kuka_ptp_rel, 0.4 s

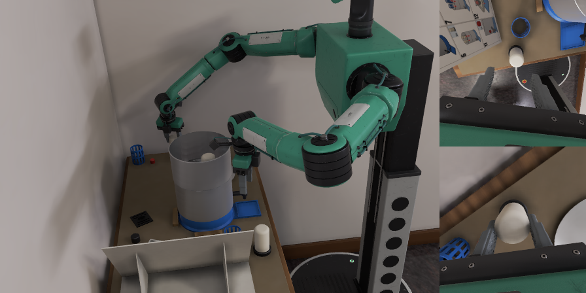R joints 82 33 -123 52 -80 65 -47, 706 -437 116, -9 -19 -98, -91 41 1, 48. L joints 95 55 -105 125 -94 79 -132, 465 229 308, 0 0 -100, -38 -93 0, 58. Torso joints 813. Base. Camera 600 1412 1150, -5 -86 -51, -99 9 -6

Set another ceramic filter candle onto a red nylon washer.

R: PTP_REL {A1 9.32, A2 -0.65, A3 -1.82, A4 13.02, A5 -3.58, A6 1.31, A7 -10.01}
R: GRIP(38.6)
L: PTP_REL {A1 -0.02, A2 -0.08, A3 -0.01, A4 -0.05, A5 -0.02, A6 -0.01, A7 0.04}
